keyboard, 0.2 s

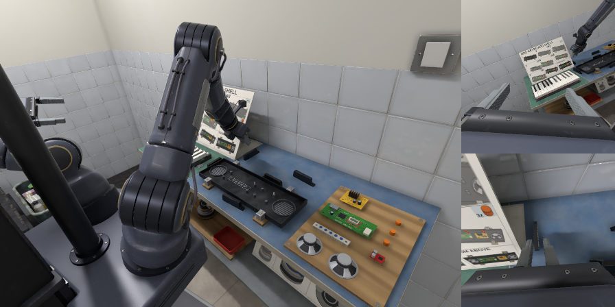R 17 461 871, 41 83 37, 66 0 -75, 20. L -667 249 848, 84 22 49, 40 38 -84, 110. Base. Camera 546, -5 51 86, 100 10 0

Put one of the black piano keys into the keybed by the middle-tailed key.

R> d7 f20 w13 i1 l1 L> w1
